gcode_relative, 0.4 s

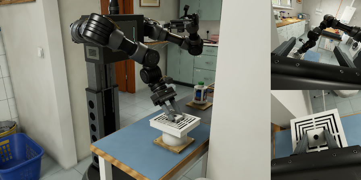R 635 -218 981, 65 -1 -76, -1 -100 1, 47. L 425 75 1325, 22 -97 -7, -98 -21 -2, 110. Base. Camera 1105 -961 1389, -65 69 -32, 73 68 -2

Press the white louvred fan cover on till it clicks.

T1 G91 G1 X0.1 Y-0.2 Z-3.1 A0.0 B0.0 C0.0 S37.2
